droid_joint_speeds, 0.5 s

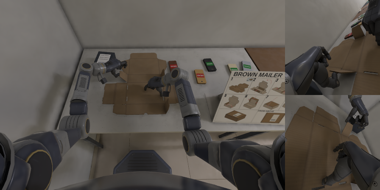R joints -1 24 -5 70 35 -75 -63, 518 -64 14, 1 1 -100, 41 91 2, 66, tips 14 -11 122, 14 97 125, 6 43 74, -10 40 66, -21 39 59. L joints 16 37 -11 47 72 -59 -81, 647 130 64, 28 -38 -88, -56 68 -47, 28, tips 16 -17 107, 16 -77 107, 6 -44 74, -10 -41 66, -21 -39 60. Torso joints 617. Base. Head 0 59. Camera 99 1 683, 51 0 -86, 0 -100 0

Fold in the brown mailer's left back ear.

[0.00, 0.00, 0.00, 0.00, 0.00, 0.00, 0.00, 0.49, 0.001, 0.018, 0.002, 0.002, -0.008, 0.002, 0.000, 0.000, 0.000, 0.000, 0.000, 0.000, 0.000, 0.000, 0.000, -0.21, 0.14, -0.06, -0.20, 0.09, 0.04, 0.16, 0.71, 0.000, 0.000, 0.000, 0.000, 0.000, 0.000, 0.000, 0.000, 0.000, 0.000, 0.000, 0.000, 0.000, 0.000, 0.000, 0.000, 0.000, 0.000, 0.000, 0.00, 0.00]
